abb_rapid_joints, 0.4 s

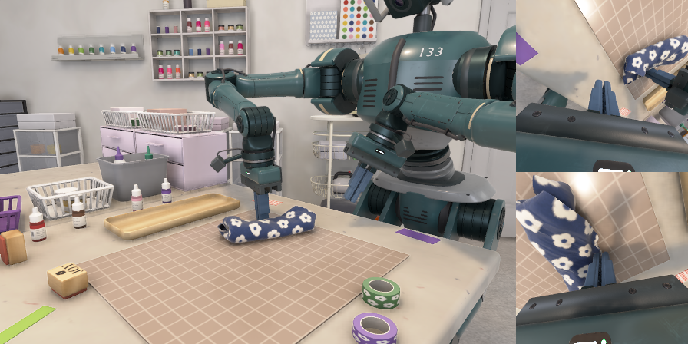R joints 88 42 -105 111 -93 75 -91, 398 -149 17, -7 3 -100, -35 -94 0, 3. L joints 73 21 -92 140 -130 88 161, 264 -18 72, 28 -32 -90, 61 -66 43, 2. Torso joints 274. Base. Camera 889 360 271, -67 -71 -21, -73 68 -1
T_ROB_R: MoveAbsJ [88.1,41.8,-104.7,110.7,-92.8,75.3,-90.6], vmax, fine, tool0;
T_ROB_R: g_MoveTo 2.5;
T_ROB_L: MoveAbsJ [73.3,20.5,-91.8,140.4,-129.7,88.1,160.6], vmax, fine, tool0;
T_ROB_L: g_MoveTo 2.3;
Set_torso [274.3];
Set_base [0.0,0.0,0.0];

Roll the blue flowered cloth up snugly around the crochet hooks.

T_ROB_R: MoveAbsJ [87.9,41.3,-104.7,110.1,-92.8,75.2,-90.6], vmax, fine, tool0;
T_ROB_R: g_MoveTo 2.7;
T_ROB_L: MoveAbsJ [73.3,20.0,-92.7,140.1,-130.7,87.5,161.3], vmax, fine, tool0;
T_ROB_L: g_MoveTo 6.2;
Set_base [0.1,0.1,0.0];
